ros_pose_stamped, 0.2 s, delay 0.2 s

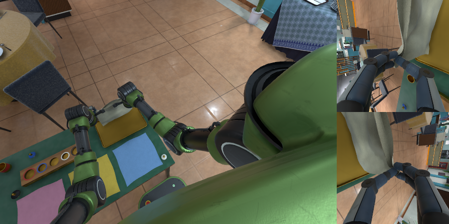R 714 -83 226, 78 11 -61, 61 -1 79, 0, tips 0 1 144, 12 10 146, -12 14 143. L 716 105 226, 78 -13 -61, -61 1 -79, 0, tips 0 13 142, 12 2 145, -12 -3 142. Base. Head -32 60. Camera 91 -35 1006, 42 -27 -87, -53 -85 0
right_pose: {position: {x: 0.7141, y: -0.0832, z: 0.2256}, orientation: {x: 0.619, y: 0.649, z: 0.348, w: 0.273}}
right_gripper: {position: 0.0000}
right_thumb: {thumb_x: 0.0000, thumb_y: 0.0008, thumb_z: 0.1436}
right_index: {index_x: 0.0115, index_y: 0.0102, index_z: 0.1462}
right_middle: {middle_x: -0.0115, middle_y: 0.0135, middle_z: 0.1433}
left_pose: {position: {x: 0.7159, y: 0.1045, z: 0.2265}, orientation: {x: -0.611, y: 0.656, z: -0.352, w: 0.269}}
left_gripper: {position: 0.0000}
left_thumb: {thumb_x: 0.0000, thumb_y: 0.0135, thumb_z: 0.1424}
left_index: {index_x: 0.0115, index_y: 0.0019, index_z: 0.1454}
left_middle: {middle_x: -0.0115, middle_y: -0.0030, middle_z: 0.1416}
base: {forward: 0.0000, left: 0.0000, turn_left: 0.000}
head: {pan: -0.559, tilt: 1.047}

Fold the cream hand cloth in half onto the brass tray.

right_pose: {position: {x: 0.7591, y: -0.0834, z: 0.2398}, orientation: {x: 0.615, y: 0.647, z: 0.353, w: 0.281}}
right_thumb: {thumb_x: 0.0000, thumb_y: 0.0213, thumb_z: 0.1300}
right_index: {index_x: 0.0115, index_y: -0.0101, index_z: 0.1366}
right_middle: {middle_x: -0.0115, middle_y: 0.0048, middle_z: 0.1399}
left_pose: {position: {x: 0.7610, y: 0.1066, z: 0.2406}, orientation: {x: -0.607, y: 0.653, z: -0.359, w: 0.276}}
left_thumb: {thumb_x: 0.0000, thumb_y: -0.0037, thumb_z: 0.1342}
left_index: {index_x: 0.0115, index_y: 0.0187, index_z: 0.1356}
left_middle: {middle_x: -0.0115, middle_y: 0.0018, middle_z: 0.1393}
base: {forward: 0.0000, left: -0.0001, turn_left: 0.000}
head: {pan: -0.557, tilt: 1.047}
